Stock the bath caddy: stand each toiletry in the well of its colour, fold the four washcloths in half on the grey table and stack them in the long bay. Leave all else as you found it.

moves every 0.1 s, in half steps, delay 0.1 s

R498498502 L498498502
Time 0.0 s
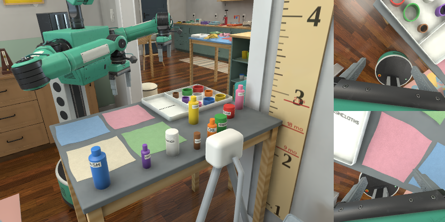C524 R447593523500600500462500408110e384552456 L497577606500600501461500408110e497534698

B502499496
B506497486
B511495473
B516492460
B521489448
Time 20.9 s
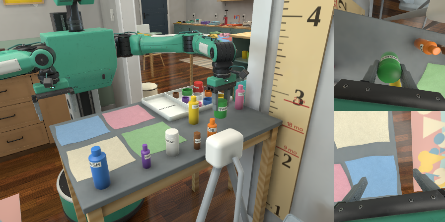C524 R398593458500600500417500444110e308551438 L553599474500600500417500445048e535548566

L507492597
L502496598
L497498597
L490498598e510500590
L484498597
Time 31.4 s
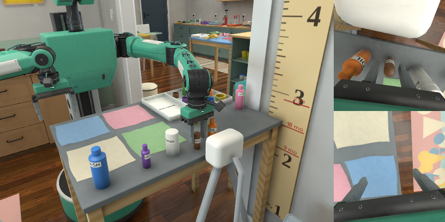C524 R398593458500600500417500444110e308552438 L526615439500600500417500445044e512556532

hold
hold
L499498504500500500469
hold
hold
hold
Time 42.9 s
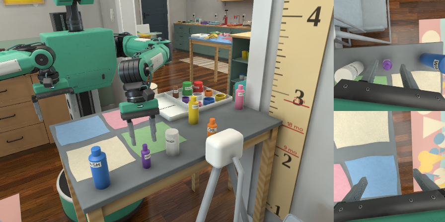C524 R398593458500600500417500444110e308552438 L482600412508597476405500468053e495549518

L501498504
hold
hold
L499508504
L499518506500500500497
L500528508
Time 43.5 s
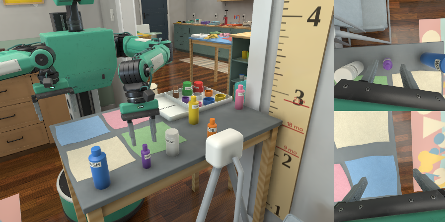C524 R398593458500600500417500444110e308552438 L482602413508597476405500468050e495550518

L500532508
L500532508
L499532506
L499532504
L500530502e493514496
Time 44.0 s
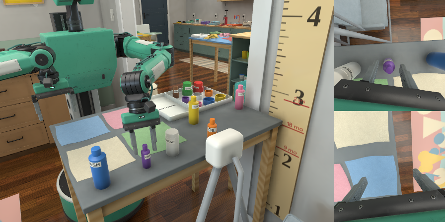C524 R398593458500600500417500444110e308552438 L482610414508597476405500468050e497555519

L501526504
L499518504
L499510504
hold
hold
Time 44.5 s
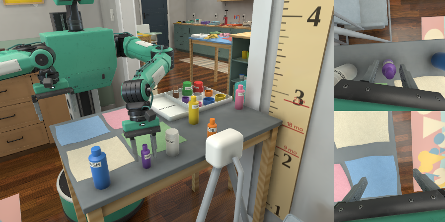C524 R398593458500600500417500444110e308552438 L482616414508597476405500468050e496557519

L502496502
L502496502498500500467
hold
hold
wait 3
L499486504
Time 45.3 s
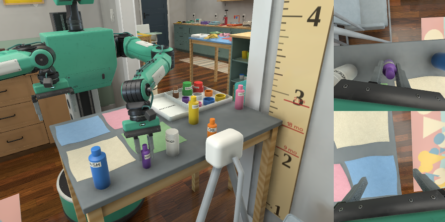C524 R398593458500600500417500444110e308552438 L482615414508597475405500468028e497557519

L499472504
L502456502
L501446504
L497436516500498500500
L494434531e520460514
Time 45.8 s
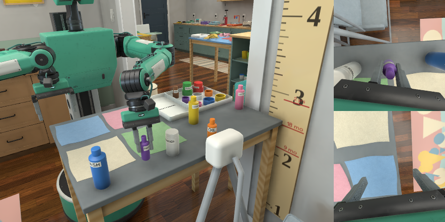C524 R398593458500600500417500444110e308552438 L482604415508596475405500468028e498552520

L488450557502496500500e540470533
L484470580502494500500e556480546
L481488596500494500500
L481498602502494500500
L487500604502494502500
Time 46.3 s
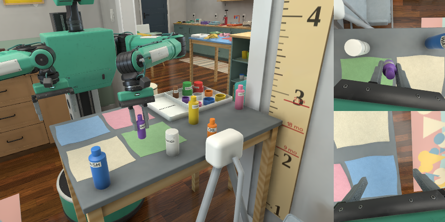C524 R398593458500600500417500444110e308552438 L478597432510596475407501464028e510546530

L495500605502492502500
L507500606502492500500e554498566
L518500604502492500500e551496570
L530500602502492500500e550498575
L539500598502492500500e549502581
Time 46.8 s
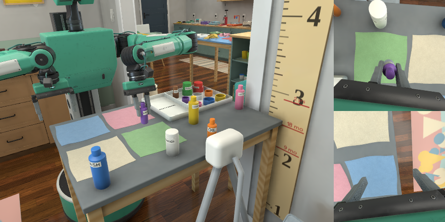C524 R398593458500600500417500444110e308552438 L479597459511596476409500458028e525545547

L544500595502492502500e544500584
L546500595502492502500
L546500595502494500500
L546498593500494500500
L548500593500492500500
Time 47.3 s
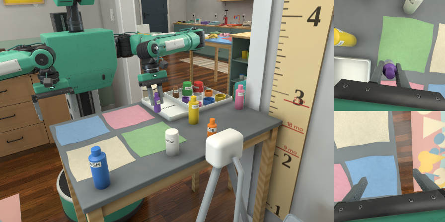C524 R398593458500600500417500444110e308552438 L491597484512597477412500452028e537546571

L548500595502492500500
L546500595502492500500e517502606
L546500593500492500500e511502608
L547498591500492500500e504504609
L546498593502494500500
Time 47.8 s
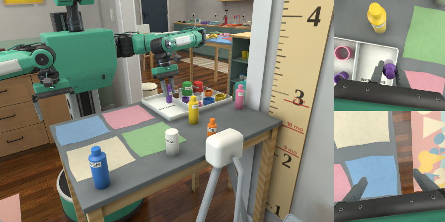C524 R398593458500600500417500444110e308552438 L504597509514596477416499446028e542547599

L546498593502494498500
L546500593500492498500
L545500591500492500500
L545500591502492500500
L542500584502494500500
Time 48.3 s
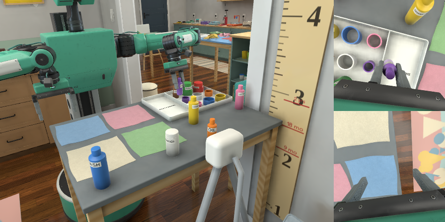C524 R398593458500600500417500444110e308552438 L518597536516597479420500440028e536551636

L534506572500494500500
L523522549
L511536525
L503534507
L498524502
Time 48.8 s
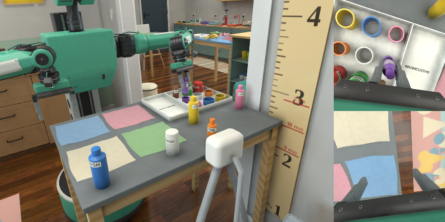C524 R398593458500600500417500444110e308552438 L523604547516597480422500438028e530553650

L498512502
hold
hold
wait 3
L496498497
hold
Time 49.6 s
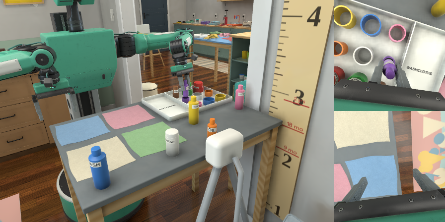C524 R398593458500600500417500444110e308552438 L523606547516597480422500438028e530554650

hold
hold
L498504502
L498512502
L498518502
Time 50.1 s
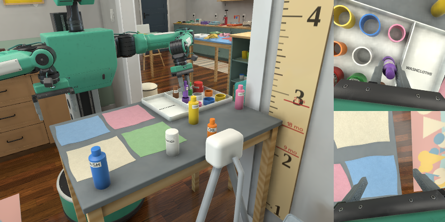C524 R398593458500600500417500444110e308552438 L523607547516597480422500438028e531554650

L500520502
L500520502
L498520502
L498518500
L498514500
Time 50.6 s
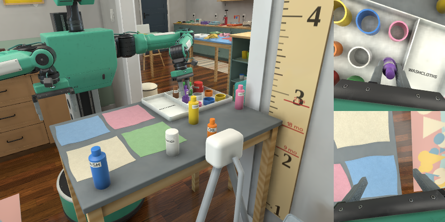C524 R398593458500600500417500444110e308552438 L523612547516597480422500438028e531554650

L498508502
hold
hold
hold
L500500500500500500514
hold
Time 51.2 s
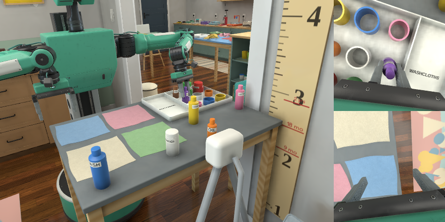C524 R398593458500600500417500444110e308552438 L523614547516597479422500438028e531555650

hold
L498498502
hold
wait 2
L498486502
L498472502
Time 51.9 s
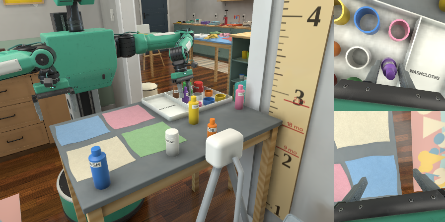C524 R398593458500600500417500444110e308552438 L523614547516597479422500438042e531555650

L498456500
L498444500
L498434500
L498432498
L501430486502500500500
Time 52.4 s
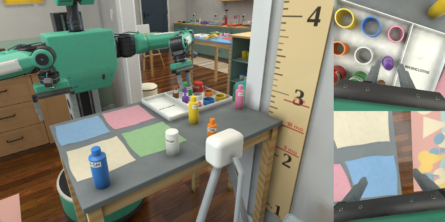C524 R398593458500600500417500444110e308552438 L523599546516596479422500438042e531553649

L504432468504500501503e522480453
L510450441504502503500e531476427
L513472417505502503500e536476401
L514488403507502504500
L514494399505502503503
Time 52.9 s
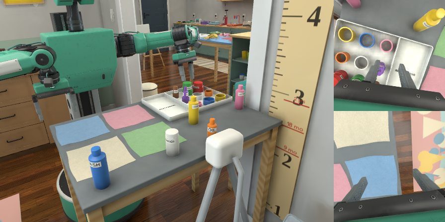C524 R398593458500600500417500444110e308552438 L526588532514598483421500439045e537549635

L516498399505502505500
L516500399505502505500
L517500397505504503500e506488389
L517498397504504503503e500488392
L517498397504502503500e493490393
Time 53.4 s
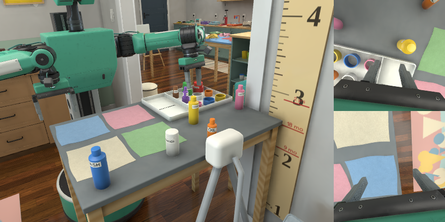C524 R398593458500600500417500444110e308552438 L531588504509599489419500441051e542545605

L516498399505502503500e486492387
L516498399505502503500e480494388
L517498397504502503504e473496390
L518500400504502503500e466498387
L518500400505502503500e456498385
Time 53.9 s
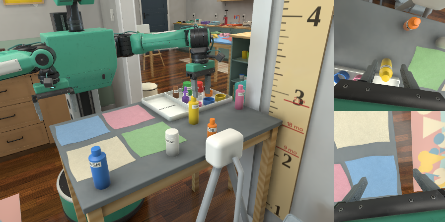C524 R398593458500600500417500444110e308552438 L536588474504600495418500442055e536543570

L518498400505504503500
L518502402504504503503
L515520415504502501500
L514538433502500500500
L510552463500500500500
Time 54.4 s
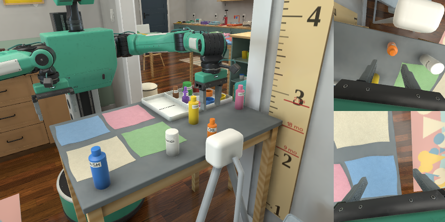C524 R398593458500600500417500444110e308552438 L539592449500600500417500444058e520544541

L506558489
L506560501
L502558502e497526495
L500550502
L501540504
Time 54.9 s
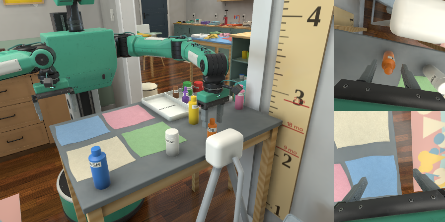C524 R398593458500600500417500444110e308552438 L540606447500600500417500444058e519551539

L501532504
L499522504
L499512504
hold
L500498502
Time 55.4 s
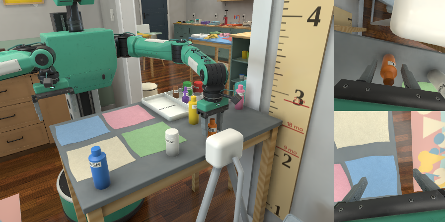C524 R398593458500600500417500444110e308552438 L540613447500600500417500444058e519555539

hold
L500498502500500500465
hold
hold
hold
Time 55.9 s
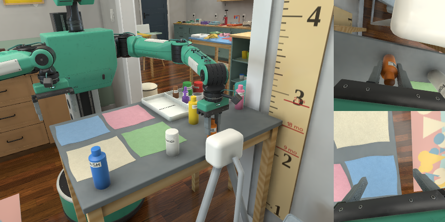C524 R398593458500600500417500444110e308552438 L540613447500600500417500444033e519555539

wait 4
L499498506
hold
hold
hold
L500488502
L500474502
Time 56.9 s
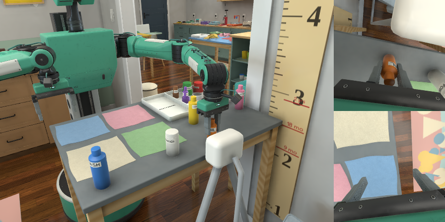C524 R398593458500600500417500444110e308552438 L540613448500600500417500444033e519554539

L498458502
L499448506
L502440513
L507438524
L517450546e526472534
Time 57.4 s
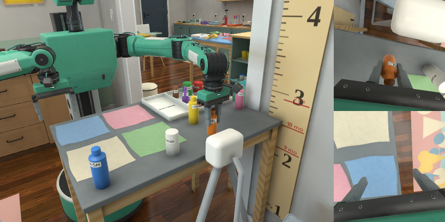C524 R398593458500600500417500444110e308552438 L541602448500600500417500444033e520550540

L529466569
L536484585
L539494592
L537498591
L535498591
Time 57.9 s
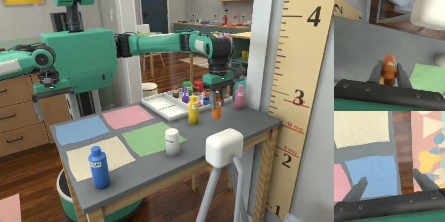C524 R398593458500600500417500444110e308552438 L548595466500600499417500444033e531546558

L532498592e531498578
L530498594
L524498595
L517500597
L511498598
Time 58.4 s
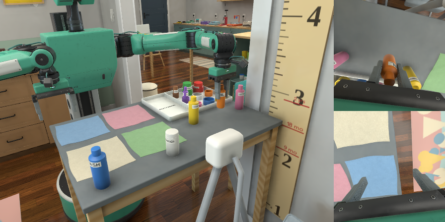C524 R398593458500600500417500444110e308552438 L557595490500600499417500444033e540547583

L505498597
L499498598
L495498597e501504588
L495496597e495498585
L495496597
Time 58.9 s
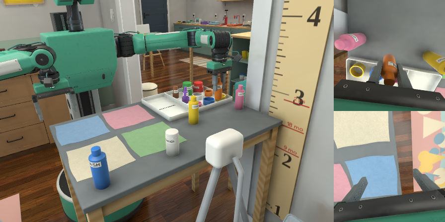C524 R398593458500600500417500444110e308552438 L558595516500600499417500444033e542549609

L492498598
L493496596
L495498597
L495498597
L495498597
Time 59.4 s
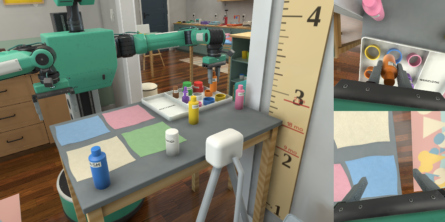C524 R398593458500600500417500444110e308552438 L557595542500600499417500444033e537551634

L493498595
L492500588
L493506574
L496520548
L498532522
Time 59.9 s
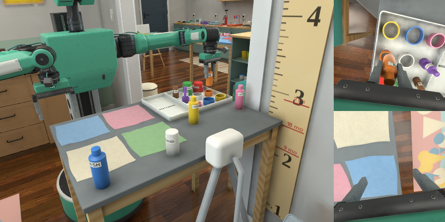C524 R398593459500600500417500444110e308552438 L556596567500600499417500444033e527554656

L498532508
L498522502
L498510502
hold
hold
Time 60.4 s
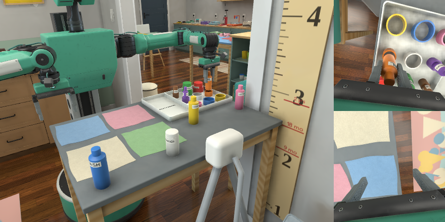C524 R398593458500600500417500444110e308552438 L556603569500600500417500444033e526554658

hold
hold
hold
L496496497
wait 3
L498504498
L501512496
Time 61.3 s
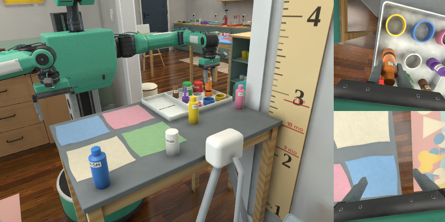C524 R398593458500600500417500444110e308552438 L556603569500600500417500444033e526554657

L500516498
L498518502
L498520502
L498520502
L498518500
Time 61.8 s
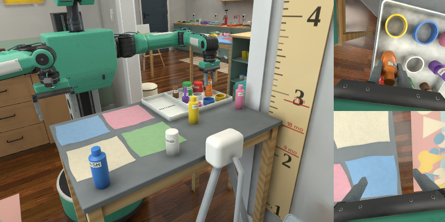C524 R398593458500600500417500444110e308552438 L556608568500600500417500444033e526554657

L498514500
L498506502
L498500502
hold
hold
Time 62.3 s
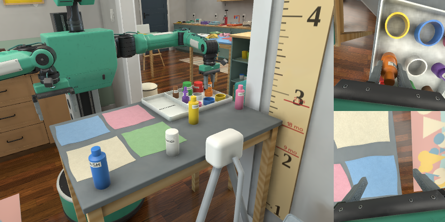C524 R398593458500600500417500444110e308552438 L556611568500600500417500444033e526554657

L498498500500500500514
hold
hold
hold
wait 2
L498486502
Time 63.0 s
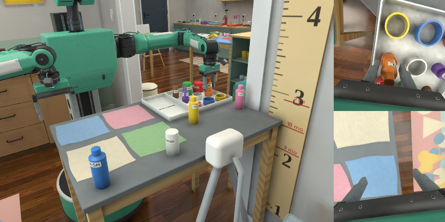C524 R398593458500600500417500444110e308552438 L556612568500600500417500444047e526554657

L498474502
L498458502
L496446501
L496436499
L497432495
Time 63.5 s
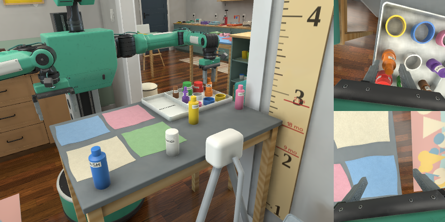C524 R398593458500600500417500444110e308552438 L556600568500600499417500444047e527554657

L491432482
L485436464500500500503
L474456438e528484442
L466478418502500500503e536482426
L460492406e535478417
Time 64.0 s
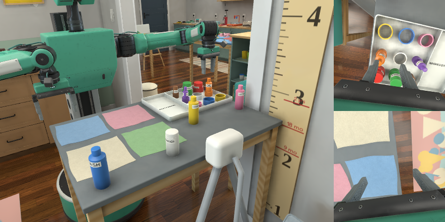C524 R398593459500600500417500444110e308552438 L552587558500600500417500444051e531552649

L460498404e533486417
L460496404e529484410
L458500404498500500504e525486407
L460496404
L460498404
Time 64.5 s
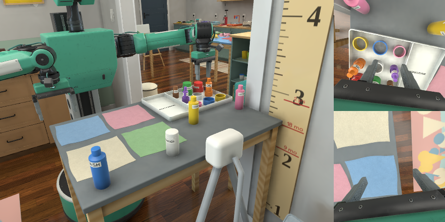C524 R398593458500600500417500444110e308552438 L542587532500600500417500444055e539547626

L460498404
L460498404500500500503
L460498404
L460498404
L460498404e489486402
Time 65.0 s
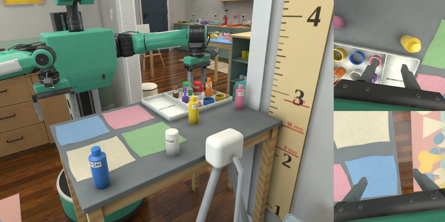C524 R398593458500600500417500444110e308552438 L532587506500600501417500444058e542545600

L460498404498500500504
L462496405
L462498407
L462498407
L460498404498500500503
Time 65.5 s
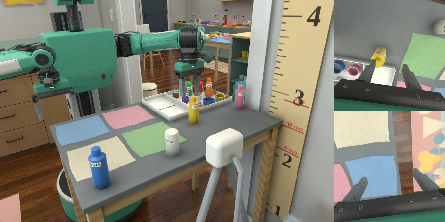C524 R398593458500600500417500444110e308552438 L522587480500600500417500444062e537543574

L460498404e455492401
L462498407
L462498407
L462498407498502500504
L464498405
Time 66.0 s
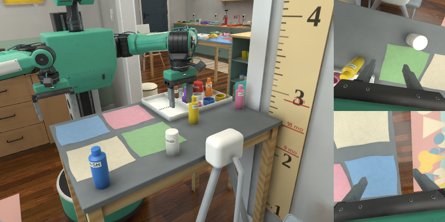C524 R398593458500600500417500444110e308552438 L512587453499600500417500444069e525542548

L465502409
L468520424
L477540442e437514438
L490552467e461520461
L498556489
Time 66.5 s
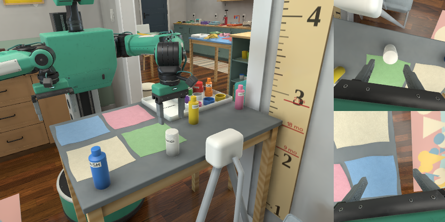C524 R398593458500600500417500444110e308552438 L503595432500600500417500445069e505545526

L502558502
L501554504
L501548504
L502540502
L502532502
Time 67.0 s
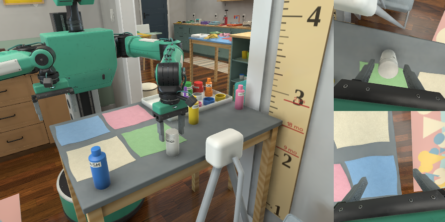C524 R398593458500600500417500444110e308552438 L503609432500600500417500445069e506552526

L501522504
L501512504
hold
hold
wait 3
L501498506
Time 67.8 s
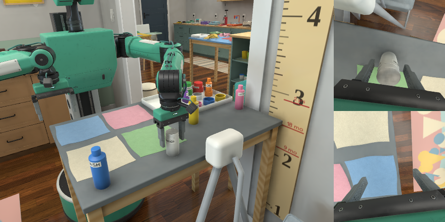C524 R398593458500600500417500444110e308552438 L503612432500600500417500445069e506554526

hold
hold
hold
L500498502500500500466
hold
